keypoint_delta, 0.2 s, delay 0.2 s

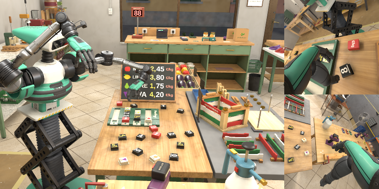R -242 313 1175, 0 100 0, 82 0 -58, 96, tips 15 -12 123, 21 106 124, 4 106 125, -13 107 122, -28 104 102. L -47 703 1812, 1 100 -2, 82 0 58, 52, tips 15 -13 124, 24 -80 125, 6 -80 125, -10 -40 66, -22 -39 60. Base. Camera 775, 1 35 94, 100 -2 0

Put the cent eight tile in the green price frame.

R500500500 L498509518508499499493500505t500500500i500500500m500500500r500500500l500500500
